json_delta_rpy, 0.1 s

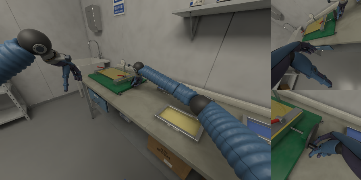R 1007 18 71, 14 50 -86, 68 -67 -28, 0, tips 15 30 144, 26 59 144, 5 31 66, -10 39 127. L 652 344 253, 0 0 -100, -100 0 0, 116, tips 15 27 139, 23 -111 142, 6 -111 142, -10 -112 137. Camera 162 3 489, 87 -1 -49, -1 -100 0

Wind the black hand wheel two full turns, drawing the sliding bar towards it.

{"right": {"position": {"x": 4.6, "y": -4.4, "z": -11.1}, "thumb": {"thumb_x": 0.3, "thumb_y": 1.6, "thumb_z": 0.0}, "middle": {"middle_x": -0.1, "middle_y": -0.3, "middle_z": 1.7}, "ring": {"ring_x": 0.3, "ring_y": -1.2, "ring_z": -0.6}}, "left": {"position": {"x": 0.2, "y": -0.1, "z": 0.0}}}
